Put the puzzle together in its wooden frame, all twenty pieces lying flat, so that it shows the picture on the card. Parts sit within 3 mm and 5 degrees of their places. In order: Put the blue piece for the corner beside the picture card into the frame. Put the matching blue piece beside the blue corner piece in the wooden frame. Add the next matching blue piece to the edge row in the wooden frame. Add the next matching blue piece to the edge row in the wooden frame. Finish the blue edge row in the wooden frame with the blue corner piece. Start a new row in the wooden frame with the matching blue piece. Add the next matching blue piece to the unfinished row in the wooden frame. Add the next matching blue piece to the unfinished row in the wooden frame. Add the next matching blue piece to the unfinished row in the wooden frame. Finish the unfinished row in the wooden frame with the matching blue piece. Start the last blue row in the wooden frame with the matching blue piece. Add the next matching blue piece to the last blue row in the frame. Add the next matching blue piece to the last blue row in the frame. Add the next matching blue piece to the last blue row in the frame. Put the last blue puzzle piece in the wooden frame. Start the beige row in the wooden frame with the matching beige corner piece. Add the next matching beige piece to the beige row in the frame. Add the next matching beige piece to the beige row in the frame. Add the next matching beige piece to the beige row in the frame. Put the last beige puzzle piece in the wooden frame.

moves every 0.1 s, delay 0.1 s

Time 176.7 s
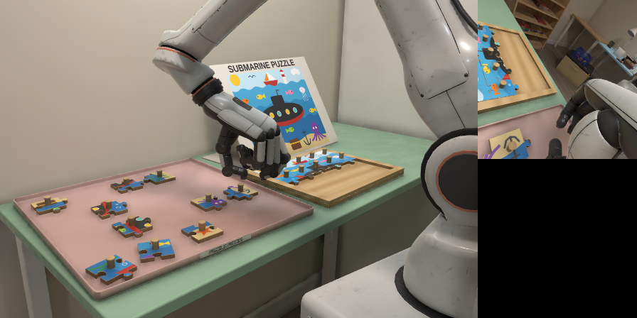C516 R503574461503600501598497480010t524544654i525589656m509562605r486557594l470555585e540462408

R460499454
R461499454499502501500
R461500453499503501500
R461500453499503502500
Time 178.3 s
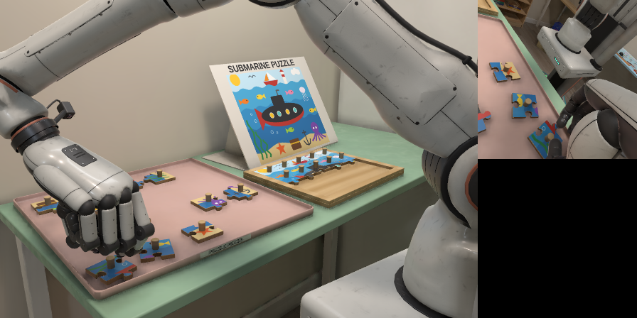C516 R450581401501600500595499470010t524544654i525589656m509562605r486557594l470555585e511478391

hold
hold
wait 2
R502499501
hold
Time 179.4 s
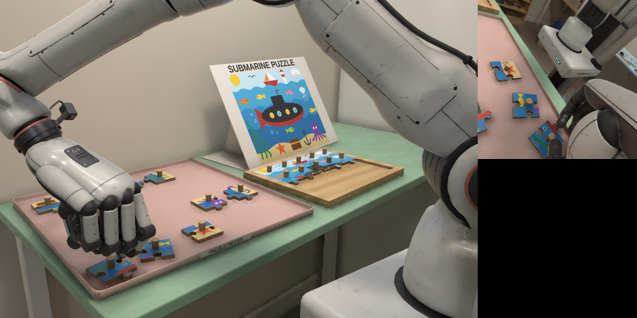C516 R450581401500600500595500469010t524544654i525589656m509562605r486557594l470555585e512478392

R501505501
R501504500500500501500
R501503500
R501503500
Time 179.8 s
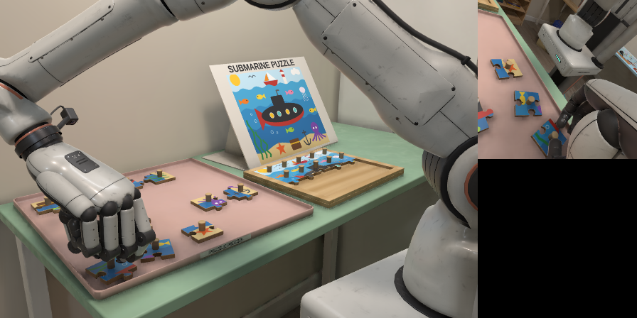C516 R450583402500600500595500469010t524544654i525589656m509562605r486557594l470555585e511479392

R501504500
R501504500
R501504500
R501503500
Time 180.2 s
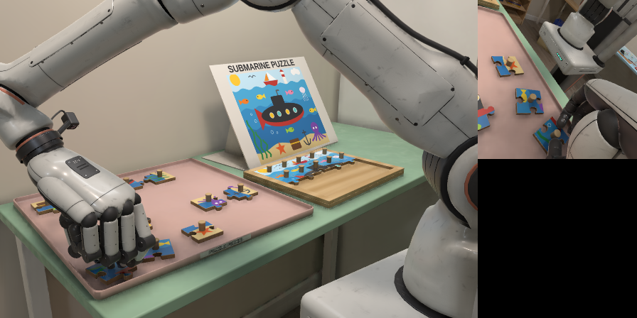C516 R450585402500600500595500469010t524544654i525589656m509562605r486557594l470555585e510480392

R501502500
R501502500
R501502500
R501499500i500501501
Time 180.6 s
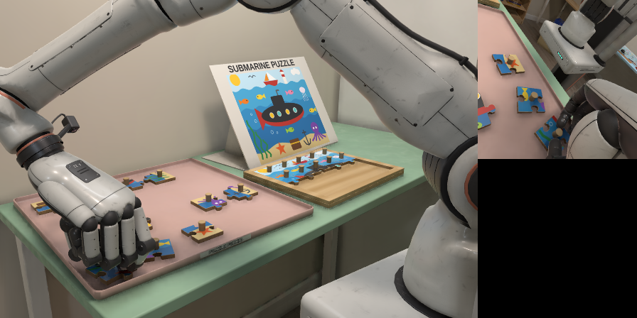C516 R450587402500600500595500469010t524544654i525588656m509562605r486557594l470555585e510480392

hold
hold
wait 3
R502499500
R502498500t500503500i500498500
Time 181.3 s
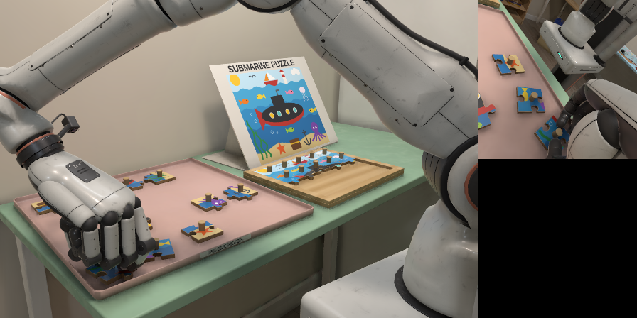C516 R450586402500600500595500469010t524544654i525589656m509562605r486557594l470555585e510480392

Rt500505500i500495500
hold
Rt500503500i500495500
Ri501495500
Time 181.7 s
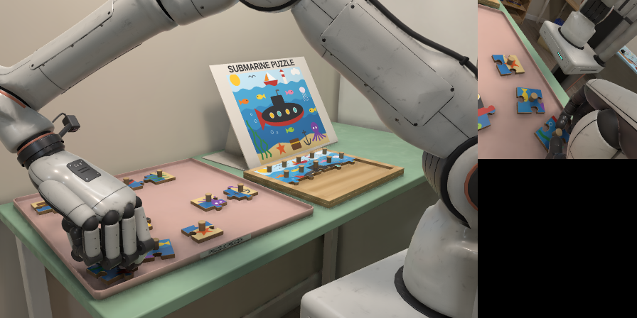C516 R450586402500600500595500469003t524549654i525585657m509562605r486557594l470555585e510480392

Rt500502500i501495500
Rt500498500i500499499
Rt500501499i500498498m500500499r500500499l500500499
Rt501504498i501497498m500500496r500500496l500500497
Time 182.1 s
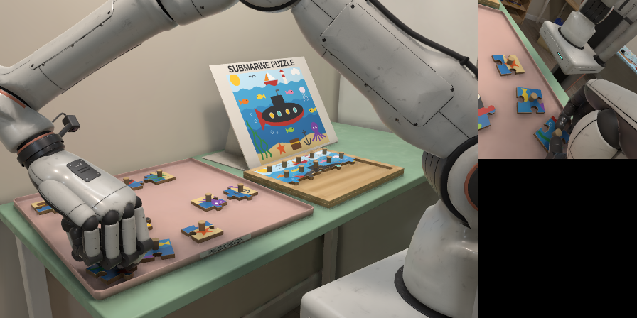C516 R450586402500600500595500469002t524549654i526581656m509562605r486557594l470555585e510480392

Rt501506498i501495498m500499495r500500496l501500496
Rm500500495r500500496l501501496
Ri500495498m500500495r500500496l501501496
Rt500505498m500500496r500500496l501501496
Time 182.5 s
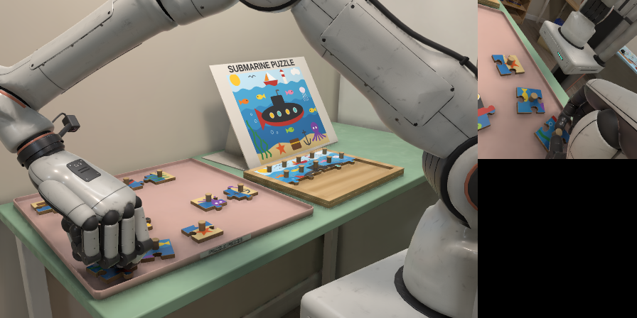C516 R450586402500600500595500469000t525550654i526580656m509562599r486557589l470556580e510480392

Rm500500496r500501496l500501497
Rm500500496r500501496l500501497
R501494500i501495498m500500496r499501496l500501497
R502488500m500500496r499501496l500501497
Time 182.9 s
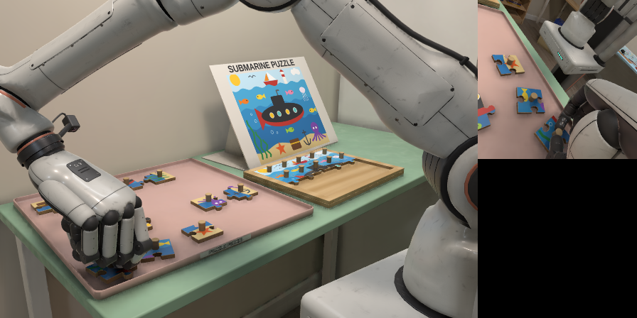C516 R450586402500600500595500469000t524551654i526580656m509562594r486558583l470558575e510480392

R506479504500498500500
R511474510500495500500m500502498r500502498l500501498
R522475520500491500500
R532481530501486499500
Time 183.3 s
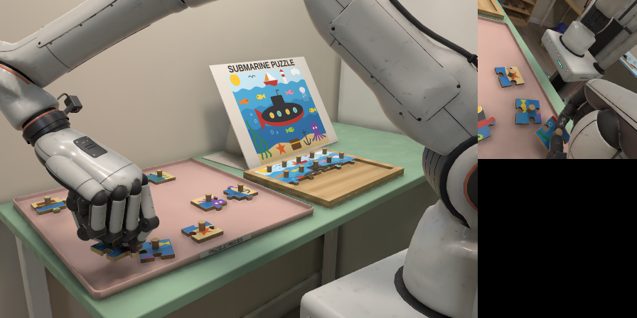C516 R455576406499600500597501476000t524551653i526580656m509564590r486560580l469559572e517473392

R540488538501483499500m500500499r499502499
R544495542501481499500
R545499543502481499500
R544499543502481498500
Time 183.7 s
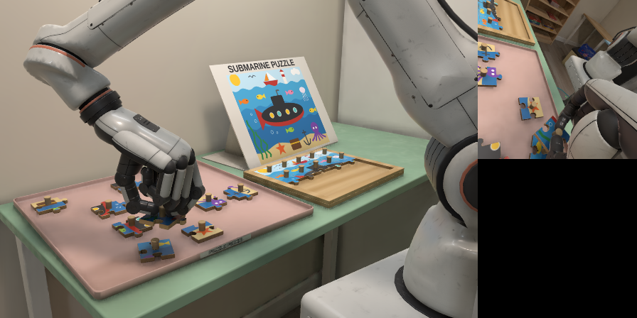C516 R470573421498600500600502500000t524551653i526580656m509564589r485561579l469559572e527465394

R545499543502480498500
R545499543502480498500
R545499542502481498500
R545500543502481498500
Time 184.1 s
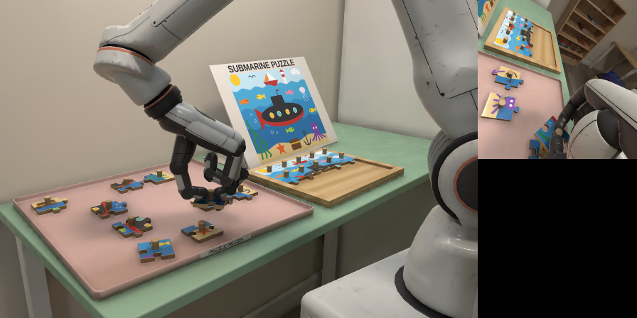C516 R490573440499600500596501529000t524551653i526580656m509564589r485561579l469559572e542458394

R544500543503481499500
R544499543503481499500
R545499543503480498500
R544499543503480498500
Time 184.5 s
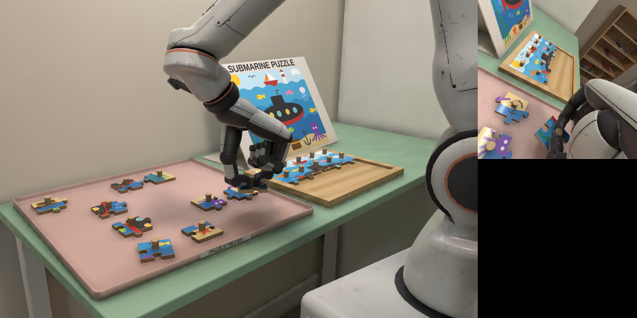C516 R508573459499600501583500556000t524551653i526580656m509564589r485561579l469559572e557453392

R545499543503481499500
R544499542503482499500
R543502541503482498500
R538506537503483498500
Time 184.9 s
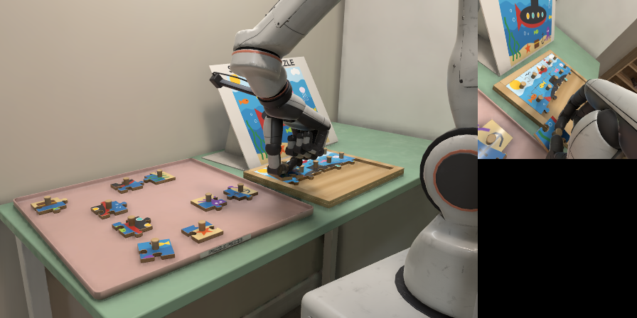C516 R528573477500600502563499578000t524551653i526580656m509564589r485561579l469559572e570451388

R530512528503487499500
R521516519503492499500
R511515510502496499500
R504511503
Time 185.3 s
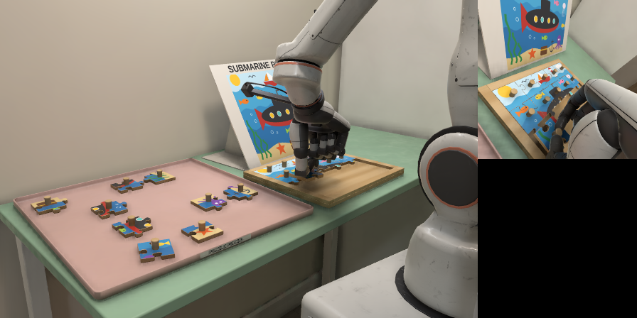C516 R539580489500600502548498588000t524551653i526580656m509564589r485561579l469559572e571451389

R501505500
hold
R500500500501500500500t502505499
hold
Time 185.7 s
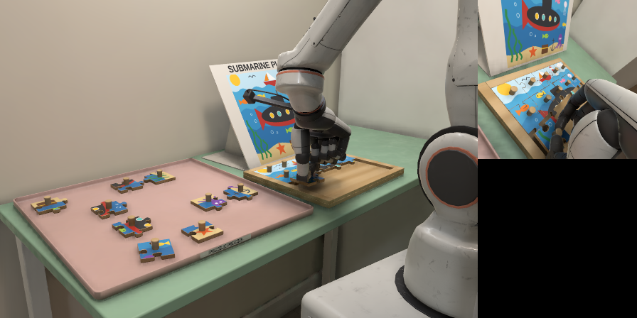C516 R539581489501600504548497588000t524551653i526580656m509564589r485561579l469559572e571451390

hold
hold
R499500501500498500500
R498500501500496499500
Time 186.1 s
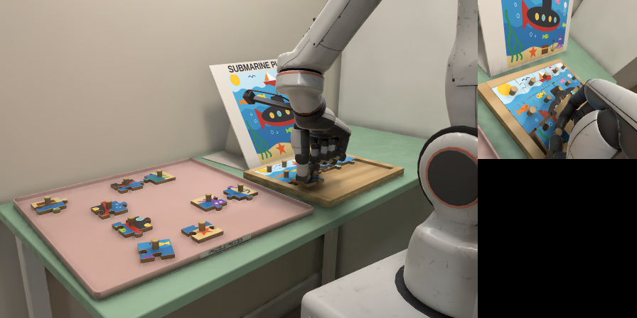C516 R539581489501600504548496588000t525551654i526580656m509564589r485561579l469559572e571451390

R498501501
R498501501501497500500
R499502501
R500502500
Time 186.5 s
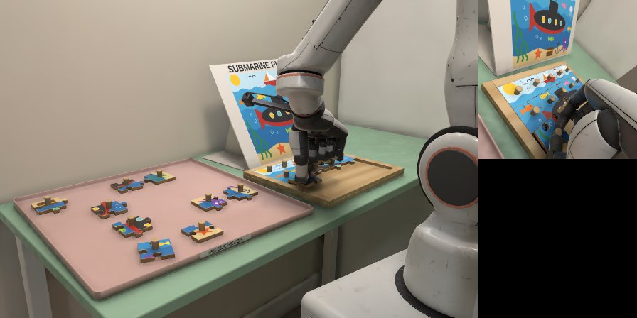C516 R538582489501600504543495590000t525551654i526580656m509564589r485561579l469559572e570451390

R500504500
R500504500
R501504500
R501504500
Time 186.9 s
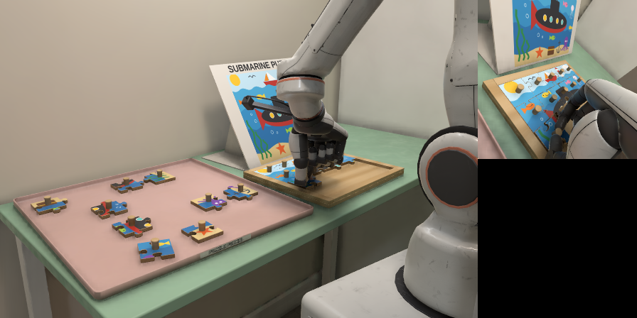C516 R538584490501600505543495590000t525551654i526580656m509564589r485561579l469559572e570451391

hold
hold
R500500500
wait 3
R501499499
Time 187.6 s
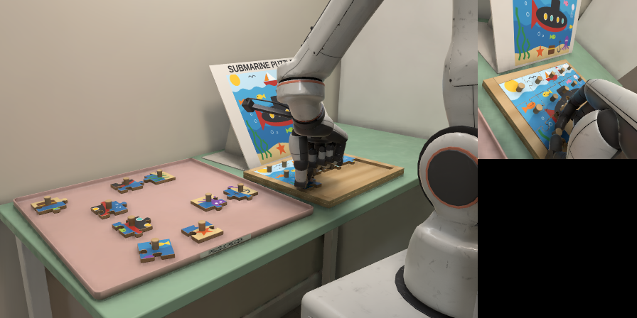C516 R538585490501600505543495590000t525551654i526580656m509564589r485561579l469559572e569451392

R501499499500499500500t500504499i500496499
Rt500501499i500499499
R500499500t500499500i500500499
R500498500t500499500i500501500
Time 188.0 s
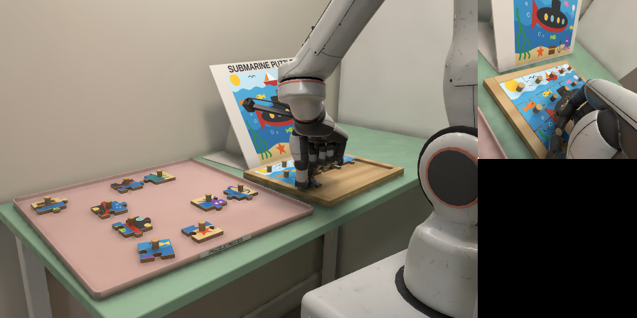C516 R538585489501600505542495590001t525550654i526581656m509564589r485561579l469559572e570451392

Rt500498500i500502500
R500498500t500498500i500502500
R500497500t501496500i500504500
R500493499
